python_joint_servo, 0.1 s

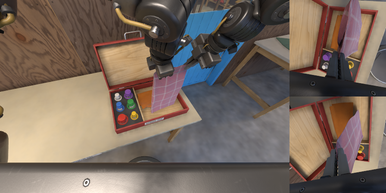R joints 120 43 -98 123 -66 8 65, 506 -185 381, 32 32 -89, -87 -28 -41, 4. L joints 131 -7 -103 109 -68 7 133, 467 -61 381, 44 -7 -89, -87 -28 -41, 3. Torso joints 795. Base. Head 0 54. Camera 123 -1 682, 59 0 -81, 0 -100 0
right.servo_j([2.092, 0.749, -1.716, 2.152, -1.157, 0.147, 1.141])
right.gripper.move(0.004)
left.servo_j([2.281, -0.129, -1.790, 1.894, -1.188, 0.126, 2.315])
left.gripper.move(0.003)
torso.move(0.795)
base.move(0.000, 0.000, 0.000)
head.move(-0.001, 0.943)

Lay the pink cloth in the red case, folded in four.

right.servo_j([2.018, 0.724, -1.742, 2.105, -1.124, 0.084, 1.096])
right.gripper.move(0.006)
left.servo_j([2.221, -0.118, -1.855, 1.889, -1.141, 0.060, 2.283])
left.gripper.move(0.002)
